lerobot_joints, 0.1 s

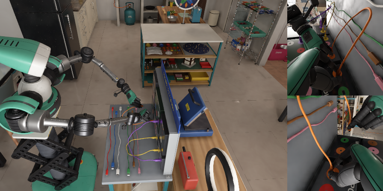R joints 91 7 -123 57 10 0 31, 683 68 846, 78 3 -63, -5 100 -1, 2, tips 17 35 124, 15 59 127, 7 45 62, -10 43 56, -22 42 51. L joints 95 56 -118 90 -10 8 31, 618 206 866, 77 1 -64, -1 100 -1, 2, tips 15 -34 124, 16 -58 126, 7 -45 63, -10 -43 56, -22 -42 51. Torso joints 263. Base. Camera 568 -888 1840, 5 78 -62, 100 -5 2
{"right_j1.pos": 91.3, "right_j2.pos": 7.1, "right_j3.pos": -123.1, "right_j4.pos": 57.2, "right_j5.pos": 10.3, "right_j6.pos": -0.3, "right_j7.pos": 30.8, "right_grip.pos": 2, "right_thumb_x.pos": 17.2, "right_thumb_y.pos": 35.5, "right_thumb_z.pos": 123.8, "right_index_x.pos": 15.4, "right_index_y.pos": 59.3, "right_index_z.pos": 126.8, "right_middle_x.pos": 6.6, "right_middle_y.pos": 44.8, "right_middle_z.pos": 62.3, "right_ring_x.pos": -10.2, "right_ring_y.pos": 43.4, "right_ring_z.pos": 55.5, "right_little_x.pos": -22.4, "right_little_y.pos": 42.1, "right_little_z.pos": 50.5, "left_j1.pos": 94.6, "left_j2.pos": 55.9, "left_j3.pos": -118.3, "left_j4.pos": 90.2, "left_j5.pos": -9.8, "left_j6.pos": 7.7, "left_j7.pos": 31.0, "left_grip.pos": 2, "left_thumb_x.pos": 15.5, "left_thumb_y.pos": -34.4, "left_thumb_z.pos": 124.1, "left_index_x.pos": 16.0, "left_index_y.pos": -58.3, "left_index_z.pos": 126.0, "left_middle_x.pos": 6.7, "left_middle_y.pos": -45.2, "left_middle_z.pos": 62.6, "left_ring_x.pos": -10.3, "left_ring_y.pos": -42.9, "left_ring_z.pos": 56.4, "left_little_x.pos": -22.1, "left_little_y.pos": -42.2, "left_little_z.pos": 51.2, "t1.pos": 262.5, "forward.pos": 0.0, "left.pos": 0.0, "turn_left.pos": 0.0}

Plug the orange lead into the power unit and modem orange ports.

{"right_j1.pos": 91.4, "right_j2.pos": 7.2, "right_j3.pos": -123.1, "right_j4.pos": 57.5, "right_j5.pos": 10.3, "right_j6.pos": -0.4, "right_j7.pos": 30.8, "right_grip.pos": 0, "right_thumb_x.pos": 18.3, "right_thumb_y.pos": 46.0, "right_thumb_z.pos": 120.6, "right_index_x.pos": 17.3, "right_index_y.pos": 46.2, "right_index_z.pos": 122.8, "right_middle_x.pos": 6.6, "right_middle_y.pos": 44.8, "right_middle_z.pos": 62.2, "right_ring_x.pos": -10.3, "right_ring_y.pos": 43.6, "right_ring_z.pos": 55.4, "right_little_x.pos": -22.1, "right_little_y.pos": 42.1, "right_little_z.pos": 50.3, "left_j1.pos": 94.6, "left_j2.pos": 55.9, "left_j3.pos": -118.4, "left_j4.pos": 90.3, "left_j5.pos": -9.8, "left_j6.pos": 7.7, "left_j7.pos": 31.1, "left_grip.pos": 0, "left_thumb_x.pos": 16.1, "left_thumb_y.pos": -44.3, "left_thumb_z.pos": 121.2, "left_index_x.pos": 17.7, "left_index_y.pos": -48.3, "left_index_z.pos": 123.0, "left_middle_x.pos": 6.6, "left_middle_y.pos": -45.2, "left_middle_z.pos": 62.5, "left_ring_x.pos": -10.6, "left_ring_y.pos": -42.3, "left_ring_z.pos": 55.8, "left_little_x.pos": -21.8, "left_little_y.pos": -42.2, "left_little_z.pos": 51.2, "t1.pos": 262.6, "forward.pos": 0.1, "left.pos": 0.0, "turn_left.pos": 0.0}
